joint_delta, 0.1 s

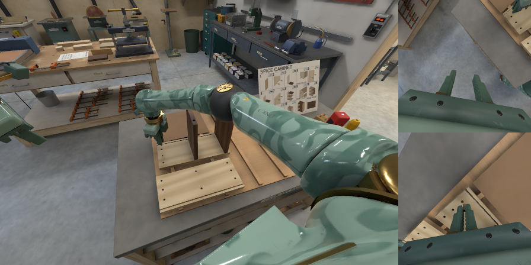R joints 84 9 -102 46 119 -88 17, 589 -118 948, -1 0 -100, 72 -69 0, 6. L joints 101 39 -84 99 112 -107 27, 546 183 1186, 38 0 -92, -85 -40 -35, 40. Torso joints 413. Base. Head -30 45. Camera 113 -41 1453, 61 -35 -71, -50 -87 0

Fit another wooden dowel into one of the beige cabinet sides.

R504495473495516519491494 L499500500500500500500500 B500500500 E501500
